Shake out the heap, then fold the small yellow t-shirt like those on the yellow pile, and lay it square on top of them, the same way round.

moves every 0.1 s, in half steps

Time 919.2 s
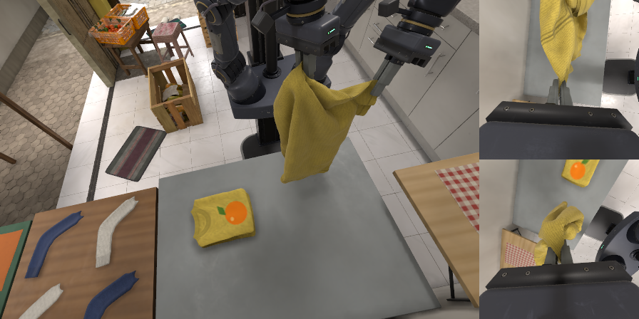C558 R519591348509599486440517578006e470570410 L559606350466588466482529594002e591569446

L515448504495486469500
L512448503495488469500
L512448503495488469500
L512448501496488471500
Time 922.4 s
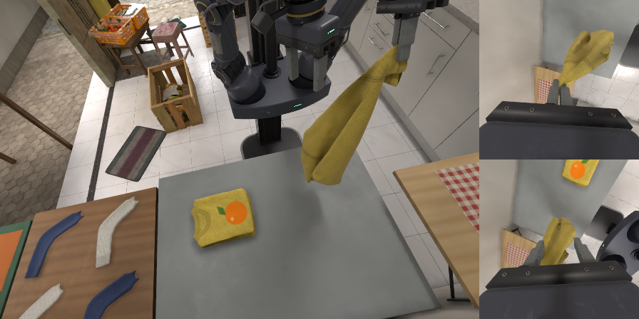C558 R519591347509599486440517578060e470570410 L565585351509591458480542588002e580567442

R469498503501484493507
R451498502504476489500
R443498504505470487510
R444500503504468485500
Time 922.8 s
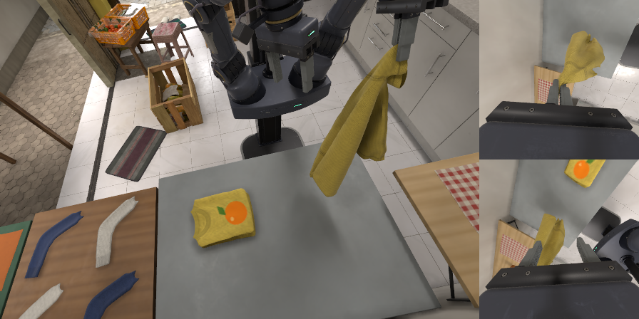C558 R511591347518598490430520569070e461569412 L565585351509591458480543588002e580567442

R449502503503468483500 L499498503
R457514502504470481500 L496496502
R461528502505472476500 L493496499
R464550503504472474500 L488496499
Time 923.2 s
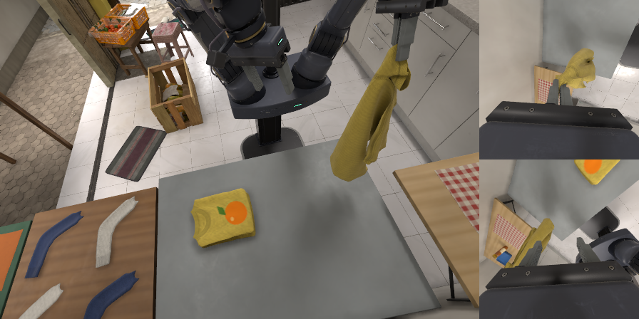C558 R501594347533594498420529553070e451569414 L564585350509590458480543588002e580568441

R465566505501474473500 L486494498
R468582506501474473500 L486492498
R472590506503474472500 L485492496
R478594505503474472500 L485492496
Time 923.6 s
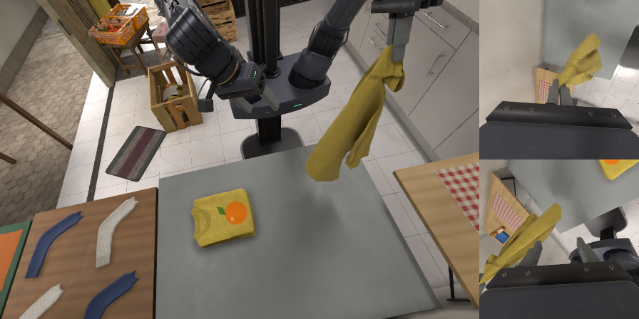C558 R495610348550586508418544538070e441569418 L561584349509591458480542588002e578568439

R485592505501474473500e472516482 L484492494
R494584505499476472500 L485492496
R500576504494480472500 L488492497497500499500
R504572505491484471500 L488492499496500500500
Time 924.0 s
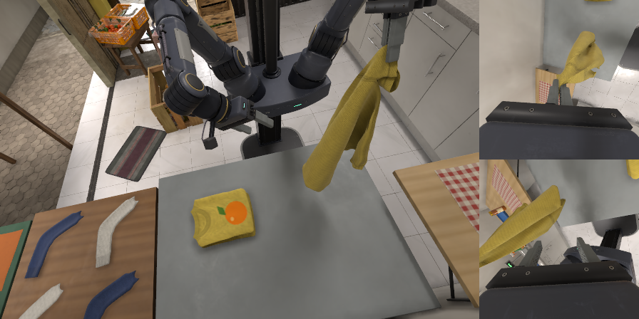C558 R493629348565574517424561524070e436573414 L558583347509590458481543588002e575569436

R506570504486486469500 L490492498496500500500
R508572503485488467500 L490492498496500500500
R510570502485488467500 L489494496493500499500
R512568503485488467500 L489492496493500499500
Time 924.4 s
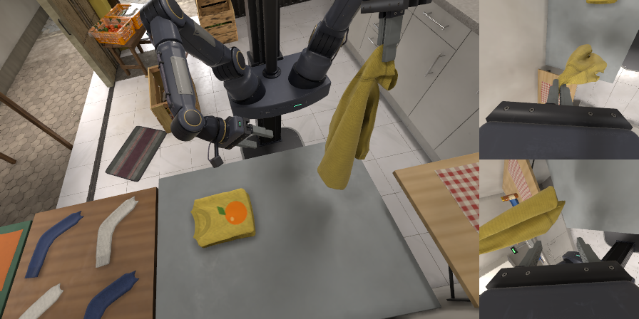C558 R494644348579559517439578511070e432577409 L555581346510589455481546587002e574568436

R513570505485488467500 L490492498495500498500
R516568506486488469500 L490492498496500500500
R518566507486490469500 L492494497496500500500
R520554506487492475500 L495494498496500500500
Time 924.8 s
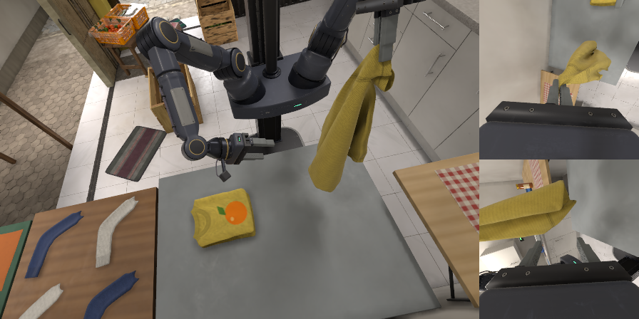C558 R497658349589541519458591498070e426588399 L553580345510587452481549585002e573568436

R516540506490494483500 L496496500496500500500
R510522507495496489500
R504506505
hold
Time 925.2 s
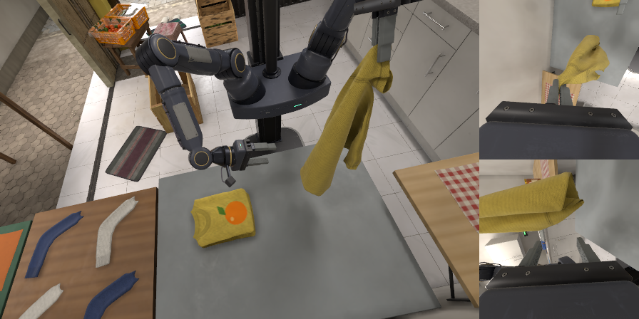C558 R499664350592533520467594493070e424593394 L552580345511586451481550584002e573568436

hold
hold
hold
R503496501 L503498503
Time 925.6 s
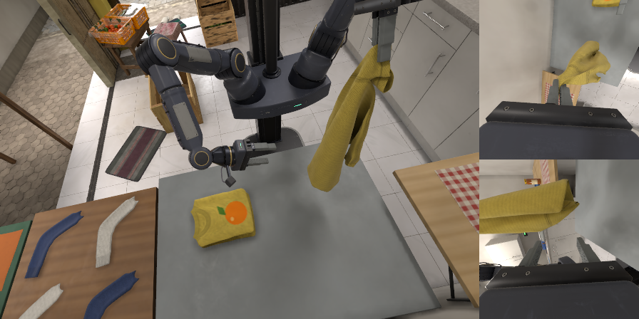C558 R499664350592534520467594493070e424593394 L552580345510586451481550584002e573568436

L504498505
R503498503
hold
hold
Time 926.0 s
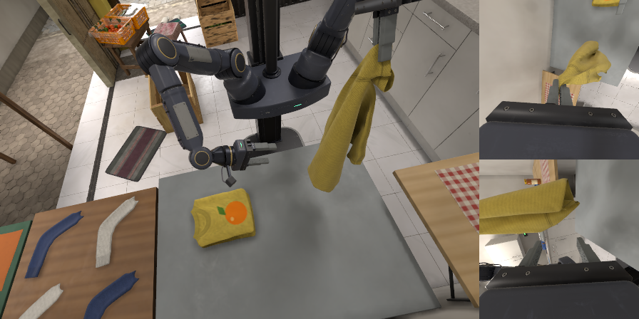C558 R500664350592534520467594493070e424593394 L553580345510586451481550584002e573568437

hold
hold
hold
hold
